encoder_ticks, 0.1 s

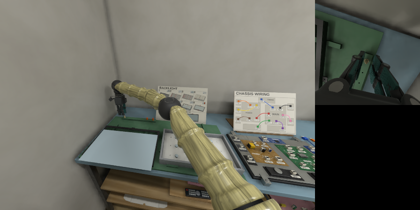R joints 99 -6 81 40 -76 -92 -29, 940 182 79, -1 0 -100, 96 -28 -1, 25. Torso joints 487. Base. Head -8 27. Camera 141 -12 544, 88 -12 -46, -13 -99 0
3179,1981,2973,2500,1181,1007,1718,25,487,0,0,2048,1960,2359

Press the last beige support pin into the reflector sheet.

3180,1984,2972,2506,1178,1011,1721,25,487,0,0,2048,1961,2359
